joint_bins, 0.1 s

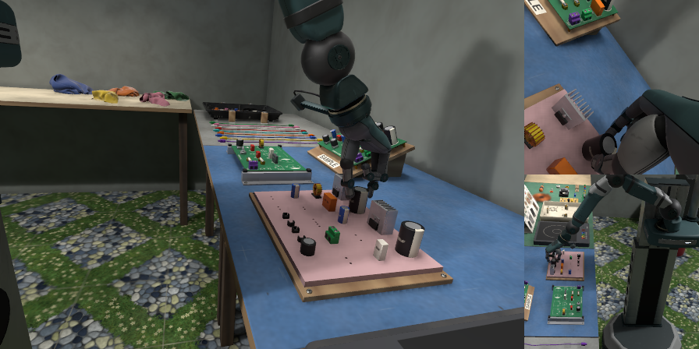R joints 91 57 93 -5 -11, 60 -616 856, -11 3 -99, 13 -99 -5, 15, tips 15 25 124, 15 68 126, 6 43 74. Torso joints 725. Base. Camera -373 -308 1044, 91 -26 -33, -25 -97 8

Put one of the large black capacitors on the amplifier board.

128 128 128 128 128 0 128 133 127 129 124 127 128 128 127 128 128 128 128
